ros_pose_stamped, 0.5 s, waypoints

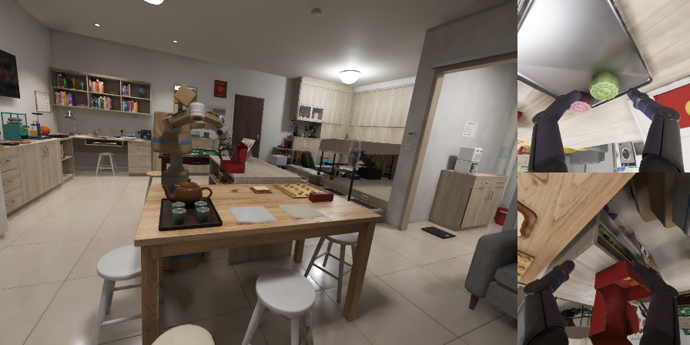R 424 -210 142, 22 37 -90, -86 51 0, 89, tips 0 -53 146, 0 53 147. L 476 501 48, 35 -13 -93, 34 94 0, 71, tips 0 44 146, 0 -43 146. Base. Camera 444 -1856 386, 14 97 -19, 99 -12 9
right_pose: {position: {x: 0.4240, y: -0.2102, z: 0.1417}, orientation: {x: -0.485, y: 0.846, z: 0.108, w: 0.191}}
right_gripper: {position: 0.0890}
right_thumb: {thumb_x: 0.0000, thumb_y: -0.0530, thumb_z: 0.1462}
right_index: {index_x: 0.0000, index_y: 0.0526, index_z: 0.1470}
left_pose: {position: {x: 0.4756, y: 0.5012, z: 0.0482}, orientation: {x: 0.170, y: 0.967, z: -0.033, w: 0.186}}
left_gripper: {position: 0.0708}
left_thumb: {thumb_x: 0.0000, thumb_y: 0.0442, thumb_z: 0.1461}
left_index: {index_x: 0.0000, index_y: -0.0432, index_z: 0.1465}
base: {forward: 0.0000, left: 0.0000, turn_left: 0.000}

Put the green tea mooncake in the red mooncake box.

right_pose: {position: {x: 0.4238, y: -0.2102, z: 0.1418}, orientation: {x: -0.485, y: 0.846, z: 0.108, w: 0.192}}
right_gripper: {position: 0.0894}
right_thumb: {thumb_x: 0.0000, thumb_y: -0.0524, thumb_z: 0.1461}
right_index: {index_x: 0.0000, index_y: 0.0530, index_z: 0.1470}
left_pose: {position: {x: 0.4827, y: 0.4985, z: 0.0280}, orientation: {x: 0.169, y: 0.967, z: -0.033, w: 0.188}}
left_gripper: {position: 0.0711}
left_thumb: {thumb_x: 0.0000, thumb_y: 0.0439, thumb_z: 0.1461}
left_index: {index_x: 0.0000, index_y: -0.0430, index_z: 0.1465}
